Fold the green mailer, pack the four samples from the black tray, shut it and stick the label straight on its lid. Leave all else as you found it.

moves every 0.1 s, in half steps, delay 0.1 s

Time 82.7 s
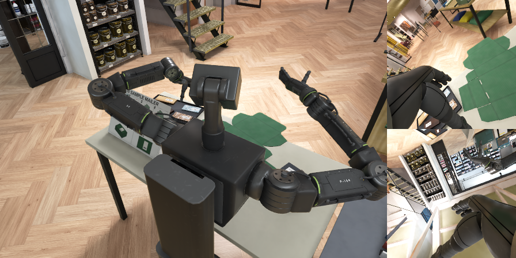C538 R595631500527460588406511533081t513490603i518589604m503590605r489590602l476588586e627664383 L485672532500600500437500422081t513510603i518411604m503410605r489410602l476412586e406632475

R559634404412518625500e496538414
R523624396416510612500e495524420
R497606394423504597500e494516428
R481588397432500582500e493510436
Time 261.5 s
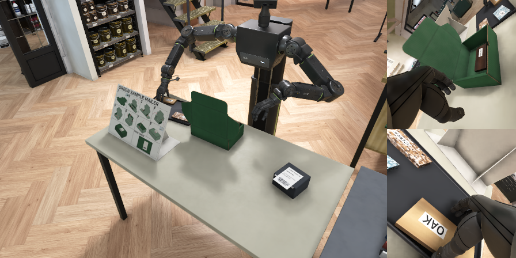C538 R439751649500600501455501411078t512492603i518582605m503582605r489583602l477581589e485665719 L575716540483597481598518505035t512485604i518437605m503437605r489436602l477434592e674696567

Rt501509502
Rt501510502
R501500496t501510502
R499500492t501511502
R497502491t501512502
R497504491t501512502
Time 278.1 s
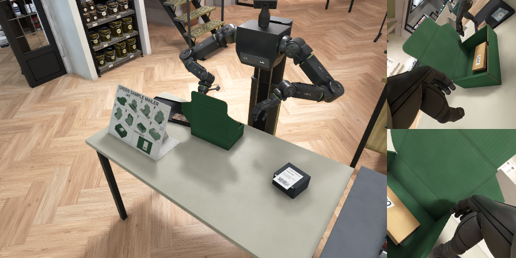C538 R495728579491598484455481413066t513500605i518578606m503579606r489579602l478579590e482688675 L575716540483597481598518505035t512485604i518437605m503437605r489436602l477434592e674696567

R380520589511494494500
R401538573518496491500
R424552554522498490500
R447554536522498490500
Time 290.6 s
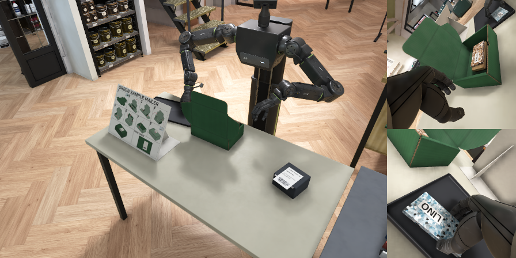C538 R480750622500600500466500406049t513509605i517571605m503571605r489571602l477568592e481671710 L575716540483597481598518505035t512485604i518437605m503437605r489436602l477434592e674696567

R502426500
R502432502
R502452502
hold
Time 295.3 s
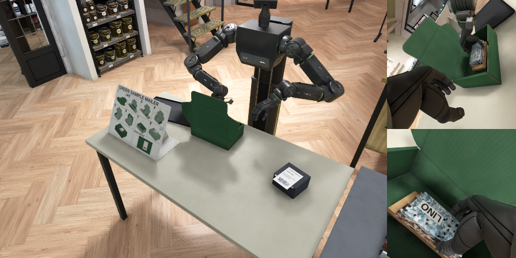C538 R516743565500600500440500420054t512507605i518573605m504573606r489573602l477569592e490687648 L575716540483597481598518505035t512485604i518437605m503437605r489436602l477434592e674696567

Rt500492500i500507500m500507500r500506500l500509499
Rt500495500i500504500m500504500r500503500
Ri499500500m500500499l500504499
Rt500501500i500498500
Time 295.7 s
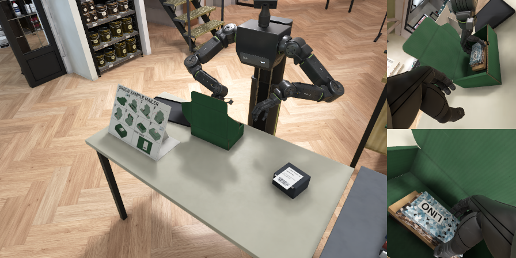C538 R516743565500600500440500420066t512500605i518579605m503579605r489579602l477578590e490687648 L575716540483597481598518505035t512485604i518437605m503437605r489436602l477434592e674696567

Rm500499500
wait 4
R502494502 L500494502
R500484502e500484498 L500484502e498486498
R500468502e500468498 L499468504e498470498
R499450504e498450500 L501450504e498454498
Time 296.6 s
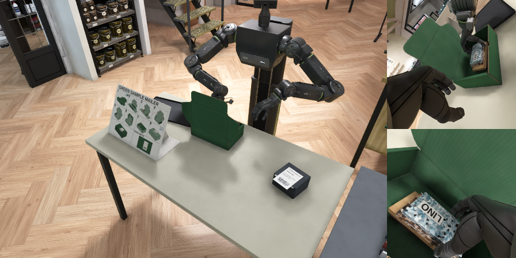C538 R516742565500600500440500420065t512500605i518577605m503578605r489579602l477579590e490687648 L575715539483597481598518505035t512485604i518437605m503437605r489436602l477434592e674696567

R499434504e498442500 L501434504e497444495
R499430504e498438500 L502430502e497440493
R500434502e500440498 L500434502e497442495
R500440502e500442498 L500440502e496444497
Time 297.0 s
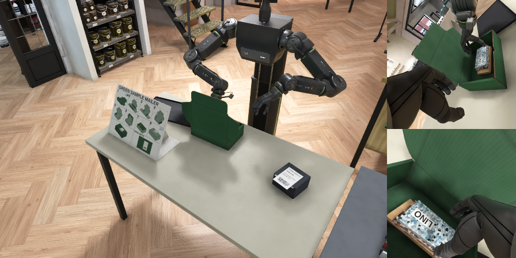C538 R516732565500600500440500420065t512500605i518577605m503578605r489579602l477579590e490679648 L575705540483597481598518505035t512485604i518437605m503437605r489436602l477434592e674688566

R502444502e502444498 L500444502e496446499
R502444502e502444498 L500444502e498444500
R502444502e502444498 L499442504e498444500
R500442502e500442500 L499442504e498442500
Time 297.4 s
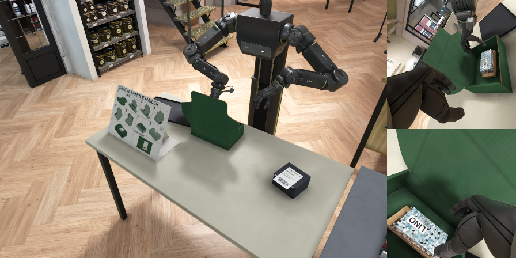C538 R516723565500600500440500420065t512500605i518577605m503578605r489579602l477579590e490670648 L575696539483597481598518505035t512485604i518437605m503437605r489436602l477434592e674679566

R500446502e502444500 L501446504e498444502
R500458502e502452500 L502458502e499452504
hold
hold
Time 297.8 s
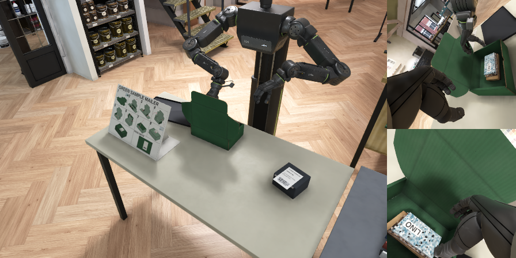C538 R516716565500600500440500420065t512500605i518577605m503578605r489579602l477579590e490661648 L575688540483597481598518505035t512485604i518437605m503437605r489436602l477434592e674670567

hold
hold
R487490506494504497500i500499500m500499500r500498500l500499500 L485492506499494504500
R472482511489510492500t500506500i500494500m500494500r500493500l500494501 L468488507498486510500
R444470519480520485500t500512500i500488500m500488500r500488500l500490501 L439480512497472520500
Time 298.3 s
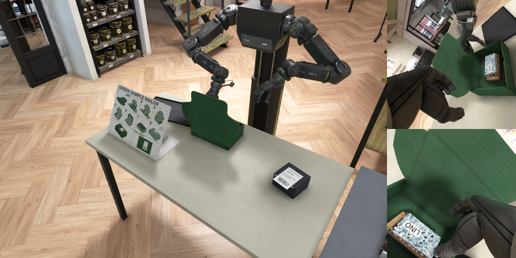C538 R516715565500600500440500420065t512500605i518577605m503578605r489579602l477579590e490659648 L575688539483597481598518505035t512485604i518437605m503437605r489436602l477434592e674668567

R421460525471528477500i500488500m500488500r500488500 L412474516493460527500
R402450530464534472500t500506500i500498500m500497500r500495500 L390466518492450535500
R391444532458538471500t501507499i500496499m500498499r500496500l500496500e461484601 L377460520491444539500
R387442534457542468500t501500500i500497500m500497500 L371456519491442543500
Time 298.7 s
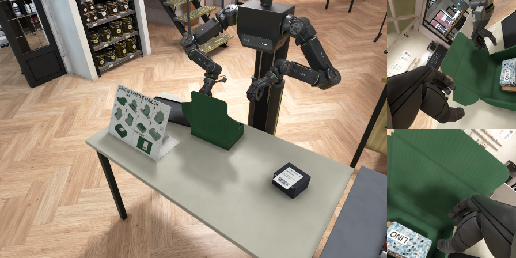C538 R506710567509599486430497429042t512511605i518566605m504566606r489566602l477569591e485659659 L563685541476594475593530522035t512485604i518437605m503437605r489436602l477434592e663679570

R387440534457542468500t500503500 L371456521491440543500
R389442532457542468500t500510499i500495500m500496500 L371458521491440543500
R391446530459540469500t500502500i500499500m500499500 L373460519491442541500e333540577
R405456521464536474500 L381466508492450537500e354516559
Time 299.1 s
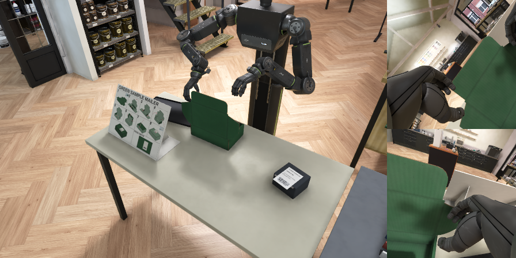C538 R488701571520590461415496448035t513515604i518563605m504564605r489564602l477566591e480656675 L543678543465586462573550547035t512485604i518437605m503437605r489436602l477434592e637694581

R424472507471530479500i500502500 L393474494493460531500e378498536
R451492490480520486500 L411488473494474521500e414484496
R475508478 L432500458496484512500e446472460
R490516474494506497500 L453504454e473468443
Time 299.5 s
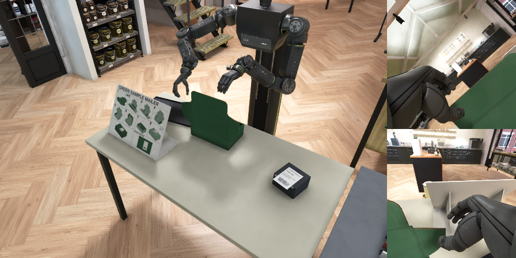C538 R475695573522578442407499463035t513516604i518563605m504563605r489564602l477566591e480656682 L525674543462578451550562560035t512485604i518437605m503437605r489436602l477434592e616696588

R500516478 L470506461e488472449
R502510486 L486504475e495482467
hold
hold
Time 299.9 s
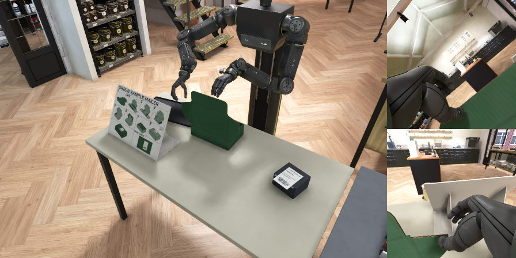C538 R473698569522577440406500466035t513515604i518563605m504563605r489564602l477566591e481658679 L518675536462577449546564561035t512485604i518437605m503437605r489436602l477434592e613691581

hold
hold
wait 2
R504496501 L502498500
R506496499
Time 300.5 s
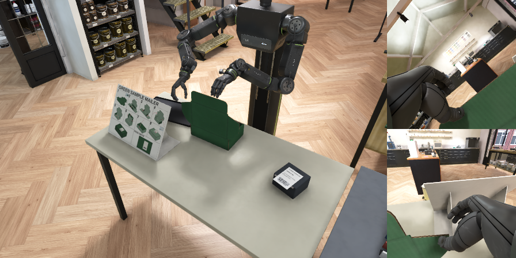C538 R473698569522577440406500466035t513515604i518563605m504563605r489564602l477566591e481658679 L518675536462577449546564561035t512485604i518437605m503437605r489436602l477434592e613691580

hold
hold
hold
hold
L504508503t500494500i500505500m500505500r500505500l500505500e505498495
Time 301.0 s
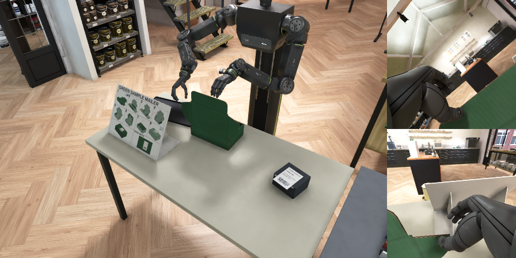C538 R474698568522577440406500466035t513515604i518563605m504563605r489564602l477566591e481658678 L518675536462577449546564561035t512485604i518437605m503437605r489436602l477434592e613691580

L504518503e512498490
L503534505i500505500m500506500r500505500l500505500e520498487
L503544505t500496500i500505500m500506500r500505500l500505500e521502493
L503544507t500496500i500505500m500506500r500505500l500505500
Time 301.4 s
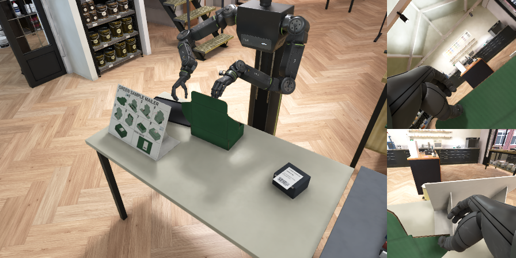C538 R474698568522577440406500466035t513515604i518563605m504563605r489564602l477566591e481658678 L518678536462577449546564561024t512479604i517442605m503443606r489441602l477439592e614691579

L503536505t500496500i500505500m500506500r500505500l500505500
L503522505t500496500i500505500m500506500r500505500l500505500
Lt500496500i500505500m500506500r500505500l500505500
L504504503t500496500i500506500m500506500r500505500l500501500
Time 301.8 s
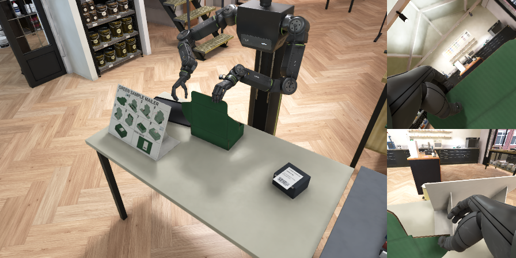C538 R474698568522577440406500466035t513515604i518563605m504563605r489564602l477566591e481658678 L518684537462577449546564561013t512475604i517448606m503450606r489448602l477445592e617692579

Lt500496500i500506500m500506500r500505500l500499500
L507502507500500502500t500501500i500506500m500506500r500505500
L514502514498500502500t500496499i500503499m500501499r500507500l500501500
L522506526495500503500t501488496i500507497m501502498r500506500
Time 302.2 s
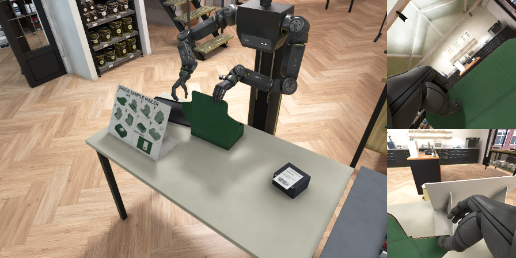C538 R474698568522577440406500466035t513515604i518563605m504563605r489564602l477566591e481658678 L518684537461577449546564561006t512473605i518452606m503457606r489454602l477445592e617692580

L529510535495500505500t503479492i499510495m501503497
L532512540493500507500t503478491i499510495m501505497r501505498l500502500
L533516542490500509500i499508497m500506497r502506497
L533522542486498510500r502507497e543518532
